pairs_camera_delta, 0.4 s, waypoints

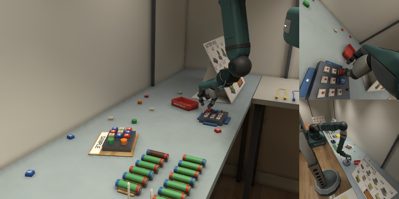R 228 22 1142, 2 85 53, -62 -40 67, 5, tips 12 35 122, 15 66 126, 7 44 74. Base. Camera 426, 1 -95 -31

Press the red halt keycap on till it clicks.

position x=-2 y=-4 z=+0 rotation rx=+0.2 ry=-0.1 rz=+0.2 grip=+13 thumb thumb_x=+8 thumb_y=-14 thumb_z=+4 index index_x=+0 index_y=+0 index_z=+0 middle middle_x=+0 middle_y=+0 middle_z=-1 | base forward=+0 left=+0 turn_left=+0.0
